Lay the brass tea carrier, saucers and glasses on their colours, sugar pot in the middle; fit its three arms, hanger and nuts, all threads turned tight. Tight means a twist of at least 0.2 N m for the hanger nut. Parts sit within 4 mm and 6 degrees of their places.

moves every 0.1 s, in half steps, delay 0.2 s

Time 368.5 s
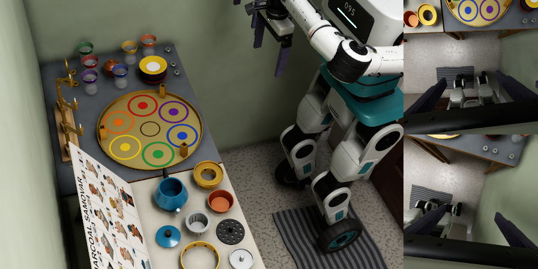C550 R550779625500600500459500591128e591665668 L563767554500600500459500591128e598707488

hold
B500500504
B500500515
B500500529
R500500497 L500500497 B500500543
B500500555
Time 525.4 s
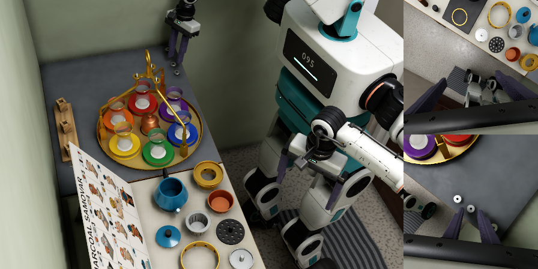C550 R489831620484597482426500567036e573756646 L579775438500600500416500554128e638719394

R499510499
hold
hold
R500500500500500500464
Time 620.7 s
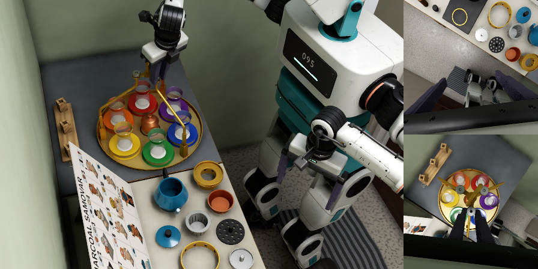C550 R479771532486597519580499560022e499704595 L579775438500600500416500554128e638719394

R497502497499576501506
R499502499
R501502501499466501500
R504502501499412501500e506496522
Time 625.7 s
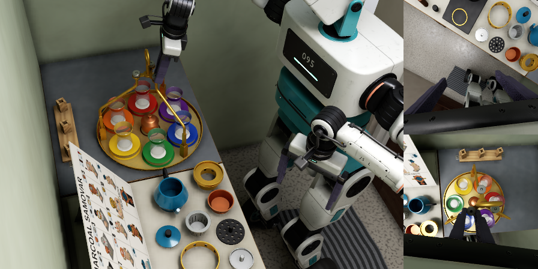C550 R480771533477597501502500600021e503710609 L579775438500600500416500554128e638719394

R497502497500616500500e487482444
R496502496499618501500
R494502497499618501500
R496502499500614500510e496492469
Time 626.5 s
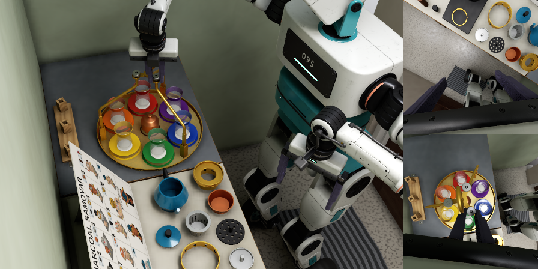C550 R478771532501597524600499498021e498703588 L579775438500600500416500554128e638719394

R504500501499390501500
R504498501500384500500e508504541
R502498504500384500500
R502498504500384500500
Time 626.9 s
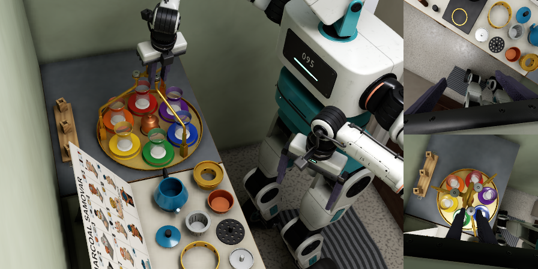C550 R479772532487597519583500556028e499704592 L579775438500600500416500554128e638719394

R502500504500382500500e517522560
R502502504501382499500
R500500506501384499500
R499500504500388500472
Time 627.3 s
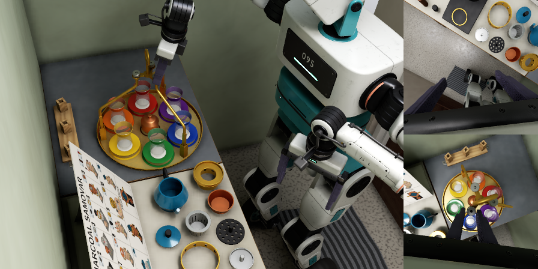C550 R480771533476597502508500600028e502708605 L579775438500600500416500554128e638719394

R499500504500420500500
R499500501501464501500
R500500497501526501500e495486487
R501500496501580499500
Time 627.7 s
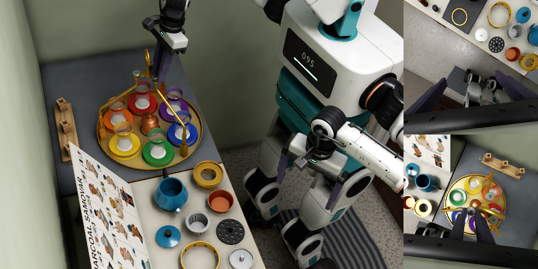C550 R480771534481597486444500583021e506714616 L579775438500600500416500554128e638719394

R501502496501608499500
R500502494500616500500e478466438
R498502496500616500500
R498502496500616500500
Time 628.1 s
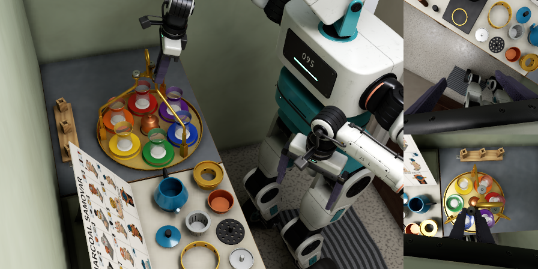C550 R480771533477597500500500600021e503710609 L579775438500600500416500554128e638719394

R498500496500618500500e487480441
R497500497500616500500
R496502499499616501500
R496502499499616501510e495494468
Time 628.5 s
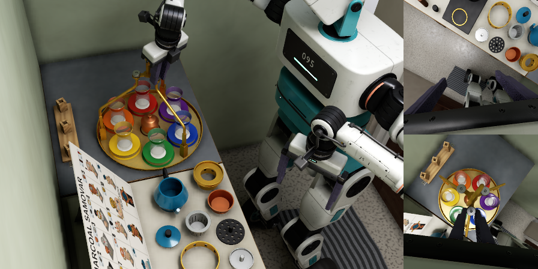C550 R479771532486597518577499564021e499705595 L579775438500600500416500554128e638719394

R496500499500584500507
R499500499501540501500
R500502500500512503500
R500500500499502501500
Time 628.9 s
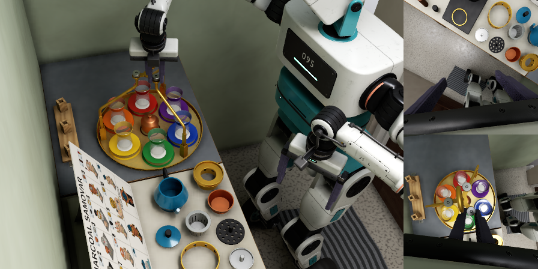C550 R478772532501597523600499498029e498703588 L579775438500600500416500554128e638719394

hold
hold
hold
hold
R501500501500452500500
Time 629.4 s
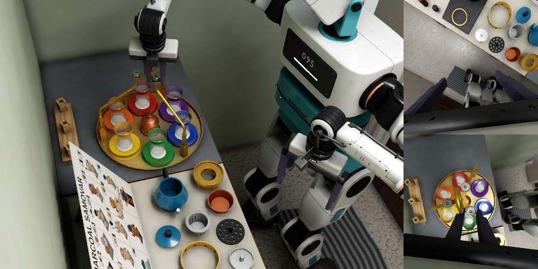C550 R478772531501597523600500496028e498703588 L579775438500600500416500554128e638719394

R503500503500402500500
R506500503500384500500e507502534
R503500503500384500500
R503500503500384500500
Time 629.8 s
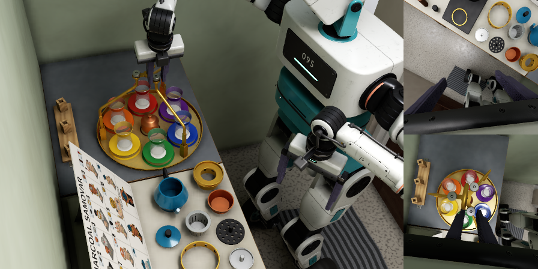C550 R479772532490597521591500541028e498704591 L579775438500600500416500554128e638719394

R504500504501384499500e514518558
R502500504501384499500
R502500504500384500500
R500500506500384500500e524528564
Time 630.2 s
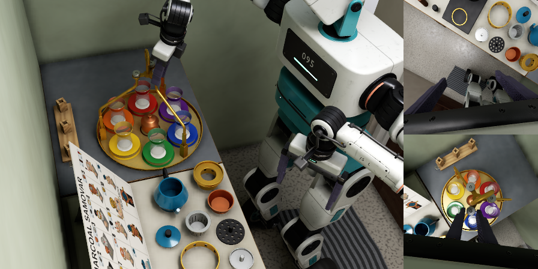C550 R480772533477597506526500597028e501707602 L579775438500600500416500554128e638719394

R499500504501390499472
R499500501500428500500
R500502500501476501500
R501500499503538500500
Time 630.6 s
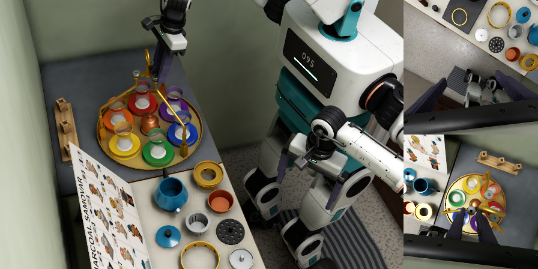C550 R480771533480597487448500585028e506713615 L579775438500600500416500554128e638719394

R501500496501586499500
R500500494500610500500e479468444
R498500496500616500500
R498500496500618500500
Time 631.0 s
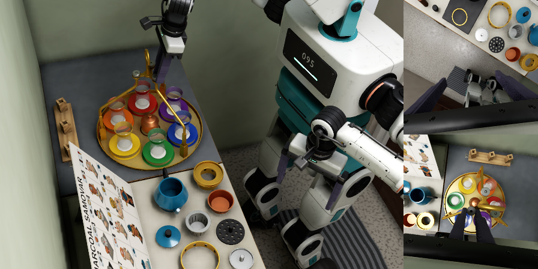C550 R480772533477597496482500598021e504712612 L579775438500600500416500554128e638719394

R497500497500616500500e485472437
R497500497500616500500
R497500497500618503500
R496500499501618501500
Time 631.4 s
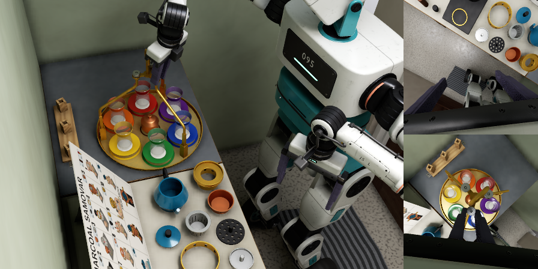C550 R479772532483597515564499577021e500705598 L579775438500600500416500554128e638719394

R494500500500612500510e495496470
R494500500499574501506
hold
R501500501501466501500
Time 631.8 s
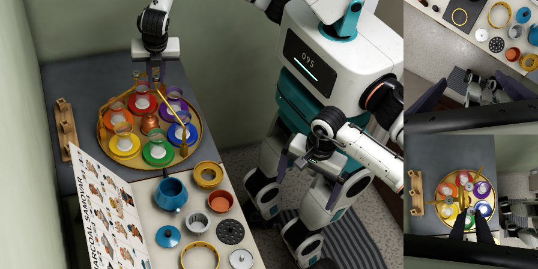C550 R478772532500597523600499503021e498704589 L579775438500600500416500554128e638719394

R504500501501412501500
R506500503500388500500e507504537
R504500504499384499500
R503498503500384500500e511510552
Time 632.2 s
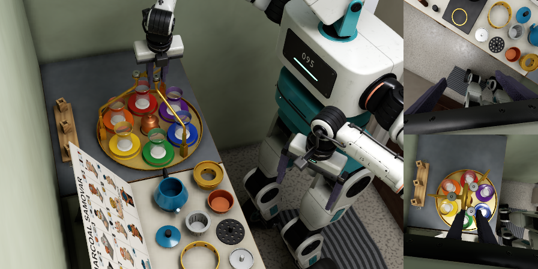C550 R479772532491597522592500539027e498704590 L579775438500600500416500554128e638719394

R503500503500382500500
R503500503500382500500
R502500504501384499500e522522564
R499500504501384499500
